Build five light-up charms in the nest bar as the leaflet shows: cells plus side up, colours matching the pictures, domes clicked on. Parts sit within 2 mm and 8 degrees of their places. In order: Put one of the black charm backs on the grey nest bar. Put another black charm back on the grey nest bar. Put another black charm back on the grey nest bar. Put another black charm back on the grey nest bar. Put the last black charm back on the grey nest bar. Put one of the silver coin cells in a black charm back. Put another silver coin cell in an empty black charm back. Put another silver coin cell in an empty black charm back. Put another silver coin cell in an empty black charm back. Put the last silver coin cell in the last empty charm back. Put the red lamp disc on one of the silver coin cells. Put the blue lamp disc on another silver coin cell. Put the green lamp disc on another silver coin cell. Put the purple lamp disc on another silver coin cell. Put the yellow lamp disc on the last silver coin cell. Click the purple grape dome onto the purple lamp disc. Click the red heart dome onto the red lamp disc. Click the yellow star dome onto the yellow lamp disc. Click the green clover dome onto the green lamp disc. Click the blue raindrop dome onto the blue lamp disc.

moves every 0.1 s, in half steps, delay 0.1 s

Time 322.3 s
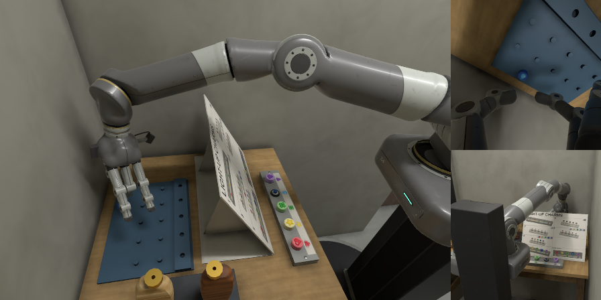C540 R428635365485598485566499425032t500471657i530625657m500526660r470624657e536544373

R492544500
R498532500
R498514500
hold
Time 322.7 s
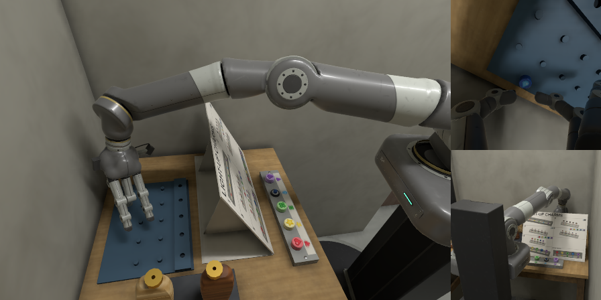C540 R427643365484598485566500425032t500471657i530625657m500526660r470624657e534553371

R500500500
hold
hold
R500508500
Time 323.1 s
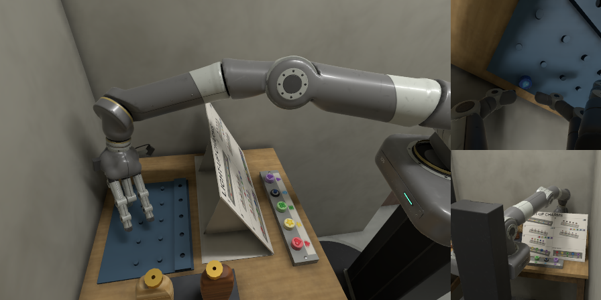C540 R427644365483597485566500425032t500471657i530625657m500526660r470624657e534553372

R500514500
R500520500
R498522500
R500524500
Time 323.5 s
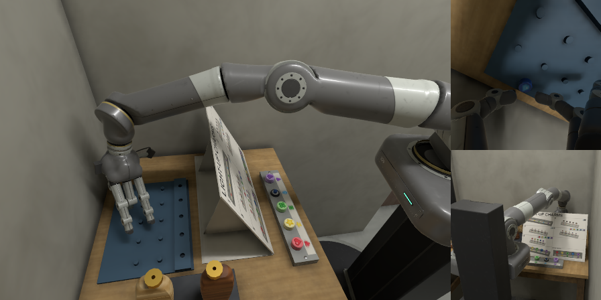C540 R426648365483597485566500425032t500471657i530625657m500526660r470624657e534557371

R500522500
R500514500
R500510500
hold
